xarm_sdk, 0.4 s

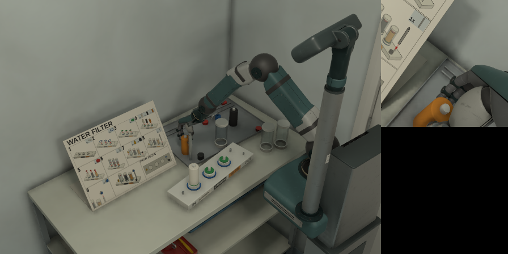R 637 177 80, -9 12 -99, 99 8 -9, 32, tips 16 23 124, 24 70 125, 6 70 125. Base. Camera -696 1084 1378, 65 -46 -61, -58 -81 -1
arm.set_servo_cartesian([636.8, 177.1, 80.1, -175.0, -7.1, 93.7])
arm.set_gripper_position(284)
arm.move_thumb(15.8, 22.9, 124.1)
arm.move_index(23.7, 70.0, 125.1)
arm.move_middle(5.7, 70.0, 124.9)
base.move(0.0, 0.0, 0.0)

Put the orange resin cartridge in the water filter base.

arm.set_servo_cartesian([620.2, 140.1, 114.2, -174.9, -6.9, 90.9])
arm.set_gripper_position(156)
arm.move_thumb(18.1, 48.5, 116.2)
arm.move_index(22.1, 55.9, 121.5)
arm.move_middle(5.5, 56.4, 120.2)
